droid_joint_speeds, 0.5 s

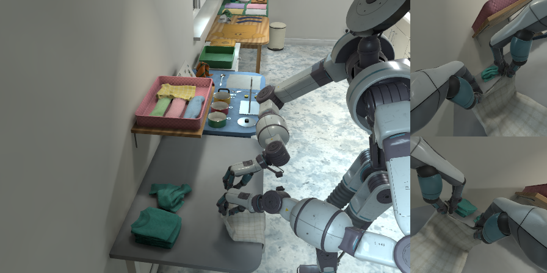R joints 63 21 -95 117 -13 -83 90, 526 169 869, 36 15 -92, 90 19 39, 0, tips 23 51 154, 31 66 156, 7 62 154. L joints -3 61 -15 125 15 -28 43, 526 289 868, 35 -18 -92, -89 27 -38, 0, tips 17 -53 151, 27 -67 155, 5 -67 154. Torso joints 537. Base. Camera 456 1285 1892, 13 -82 -56, -99 -15 -1

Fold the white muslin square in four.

[0.08, -0.01, 0.09, -0.09, 0.20, 0.08, -0.03, 1.00, 0.000, 0.000, 0.000, 0.000, 0.000, 0.000, 0.000, 0.000, 0.000, 0.39, 0.08, -0.26, -0.12, 0.30, -0.06, -0.12, 1.00, 0.000, 0.000, 0.000, 0.000, 0.000, 0.000, 0.000, 0.000, 0.000, -0.001, 0.000, 0.000, 0.000]
